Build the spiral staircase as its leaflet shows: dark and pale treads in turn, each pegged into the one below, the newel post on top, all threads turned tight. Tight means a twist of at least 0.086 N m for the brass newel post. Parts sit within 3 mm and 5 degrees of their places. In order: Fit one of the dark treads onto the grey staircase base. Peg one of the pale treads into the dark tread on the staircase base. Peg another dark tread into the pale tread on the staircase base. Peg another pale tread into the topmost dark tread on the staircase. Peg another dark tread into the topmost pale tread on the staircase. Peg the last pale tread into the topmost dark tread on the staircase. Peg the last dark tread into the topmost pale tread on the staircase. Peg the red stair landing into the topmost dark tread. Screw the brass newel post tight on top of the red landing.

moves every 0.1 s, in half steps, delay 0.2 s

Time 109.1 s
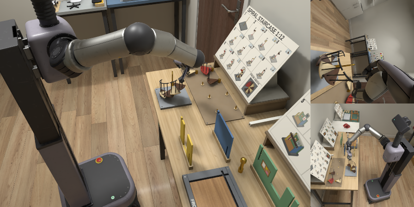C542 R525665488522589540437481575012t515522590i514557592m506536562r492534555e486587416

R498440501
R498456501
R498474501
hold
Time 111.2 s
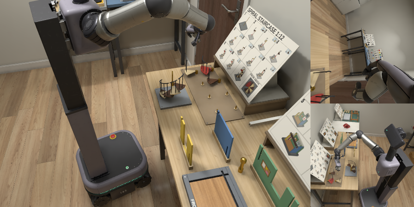C542 R541655540522589540436481575012t515522590i514557592m506536562r492534555e501582469

B521522500
B512513500
hold
hold
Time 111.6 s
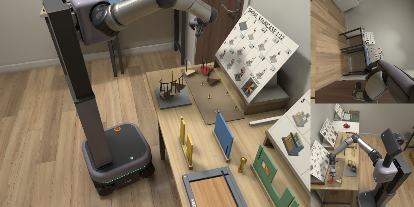C542 R548656560521589540436481575012t515522590i514557592m506536562r492534555e506582486

hold
hold
hold
hold
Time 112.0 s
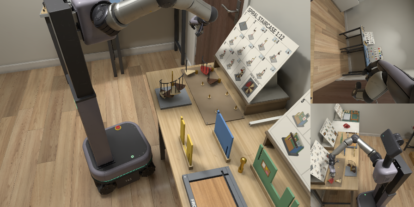C542 R548655561522589541436481575012t515522590i514557592m506536562r492534555e507582487

hold
hold
R516498503500506500500
R539498508499514502500
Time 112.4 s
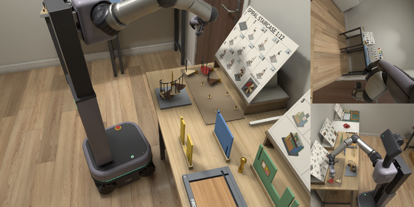C542 R548655561521589540436481575012t515522590i514557592m506536562r492534555e507582488

R575498515497528503500
R603498519497542503500
R623498521496554505500
R632498520496562505500
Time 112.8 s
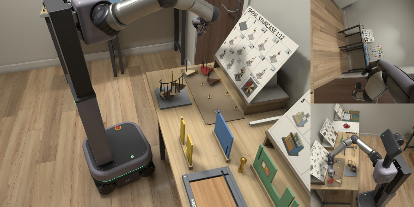C542 R553655562523589539441481579012t515522590i514557592m506536562r492534555e508583490

R627498516496566507500
R617498513498570508500
R601498510498574508500
R584496505500576508500
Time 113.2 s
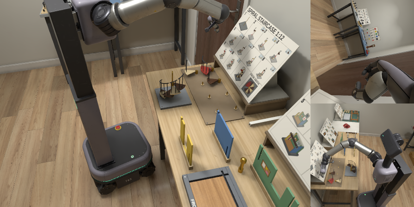C542 R573656564530591528468482593012t515522590i514557592m506536562r492534555e512587499

R561496500500576508500
R540496493500576506500
R516496488502574507500
R496498484502574507500
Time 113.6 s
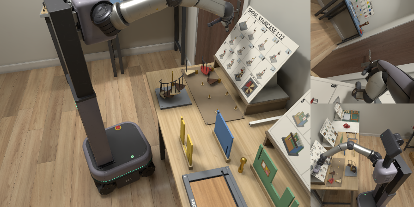C542 R588656565533593514508482598012t515522590i514557592m506536562r492534555e513589507

R474502477504574507500
R454510473504574507500
R431520466504574507500
R412532460504572507500e471454485
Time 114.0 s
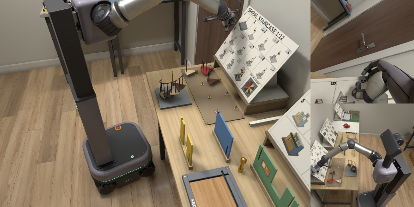C542 R590656563533595502546482587012t515522590i514557592m506536562r492534555e510581510

R396542458505570506500
R384552456505566506500
R379556457505560506500
R376560460505556504500
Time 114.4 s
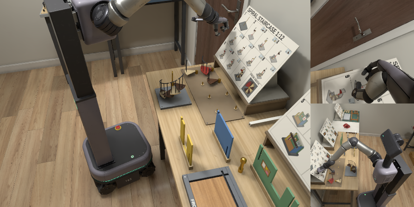C542 R578660557528596493577482561012t515522590i514557592m506536562r492534555e505573508

R376562462505550504500
R376564462504546501500
R378564462504542501500e520530504
R383564464504540501500
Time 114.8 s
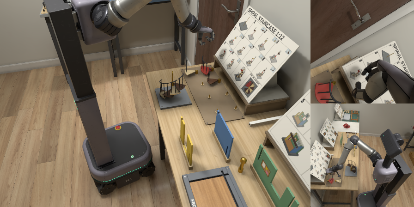C542 R559670550522597488593483533012t515522590i514557592m506536562r492534555e505574504

R402554472504532501500
R423542478502524501500
R452524487
hold
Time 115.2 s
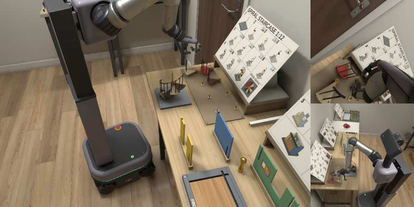C542 R541680544519597486598483512012t515522590i514557592m506536562r492534555e508579505

hold
hold
R498500501
hold
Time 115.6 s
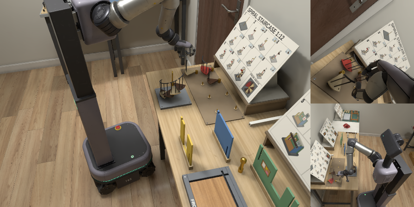C542 R535683542518597486598483506012t515522590i514557592m506536562r492534555e510581506

hold
R499498502500502500500
R499500502
R499508502
R499518502
R499528502
R499536504
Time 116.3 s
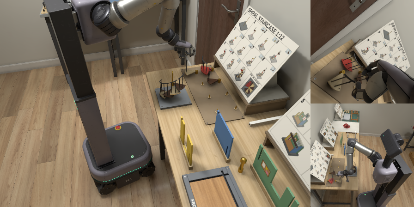C542 R535684542517597486598483505012t515522590i514557592m506536562r492534555e510581507

R499536504
R497532503
R498520501
R498510501
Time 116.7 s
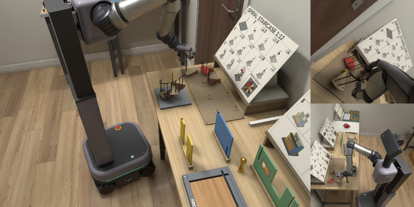C542 R535689542517597485598483505012t515522590i514557592m506536562r492534555e512585509

hold
hold
hold
hold
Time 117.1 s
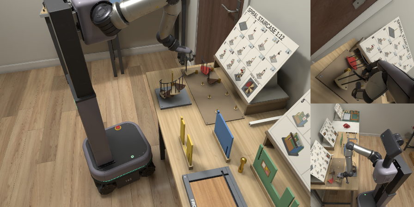C542 R535692542517597486598483505012t515522590i514557592m506536562r492534555e513588510

hold
Rt500505500i501495500
hold
Ri501495500
Rt500502500i500495500
Ri500495500
Rt500502500i501495500
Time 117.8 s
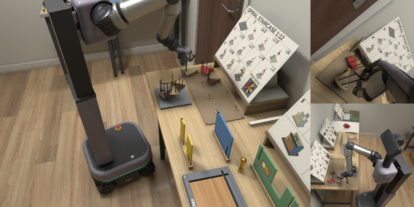C542 R535692542517597486598483505006t515526591i515552592m506536562r492534555e513588510

Rt500502500i501495500
Rt500504500i501495500
Rt500504500
Rt500504500
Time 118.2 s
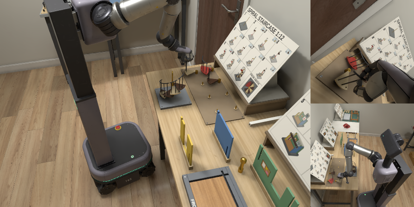C542 R535692542517597486598483505001t515528591i516546592m506536562r492534555e513588510

Rt500500499i500498499
Rt500502498i500496497m500500499r500500499
Rt501504497i501495496m500500497r500500497
Ri501496497
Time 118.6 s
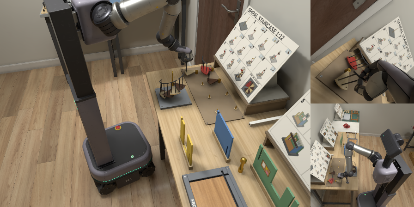C542 R535692542517597486598483505000t515531591i516544592m506536562r492534555e513588510

Rt501505498i501495498m500500497r500500498
Rm500500497r500500498
R498494499r500500498
R498488499m500500497r500500498
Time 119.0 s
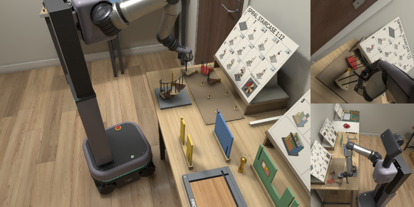C542 R535692542517597486598483505000t515531590i517542591m506537558r492534552e513588510

R498478499
R498466501m500500498r500500498
R498458501
R499456502m500501498r500501498e486468479
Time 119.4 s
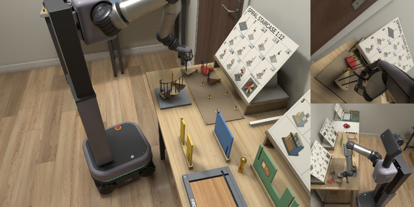C542 R535690542517597486598483505000t515531590i517542592m506537555r492534550e512587510

R498462501
hold
hold
Rr499501499
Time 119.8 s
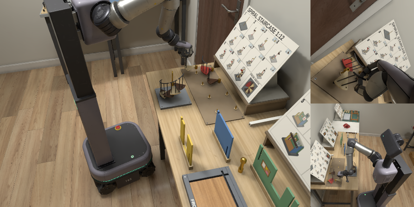C542 R535684542517597486598483505000t515531590i517542592m506538553r492535548e510582507

hold
R499498502
hold
hold
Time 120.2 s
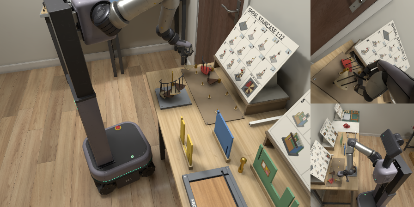C542 R535683542517597486598483505000t515531590i517542592m506538553r491535547e510581506

hold
R498486501
R498468501
R496440501
R493418502500502500500
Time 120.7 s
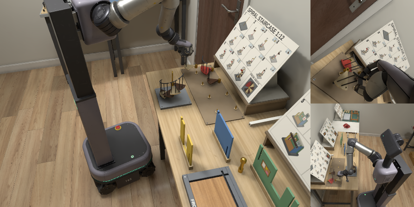C542 R535682542517597486598483505000t515531590i517542592m506538553r491536547e509581506

R482400503500510500500
R470394503500520500500e446430473
R453400504500534500500
R439414506500546500500
